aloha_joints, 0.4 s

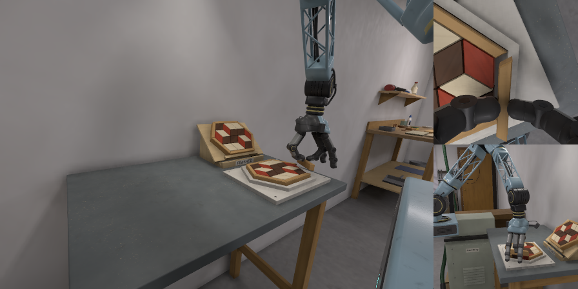R joints 10 38 -48 117 42 43 45, 449 -423 72, 0 0 -100, -62 -78 0, 6, tips 0 -18 158, 30 95 176, 0 12 160, -30 96 176. Torso joints 507. Base. Camera 183 343 295, 68 -69 -24, -70 -71 7
[0.174, 0.664, -0.830, 2.039, 0.726, 0.759, 0.782, 0.04, 0.000, -0.018, 0.158, 0.030, 0.095, 0.176, 0.000, 0.012, 0.160, -0.030, 0.096, 0.176, 0.507, 0.000, 0.000, 0.000]

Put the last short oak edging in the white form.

[0.184, 0.661, -0.819, 2.042, 0.738, 0.752, 0.769, 0.00, 0.000, -0.014, 0.156, 0.030, 0.095, 0.176, 0.000, 0.006, 0.157, -0.030, 0.095, 0.176, 0.507, 0.000, 0.000, 0.000]
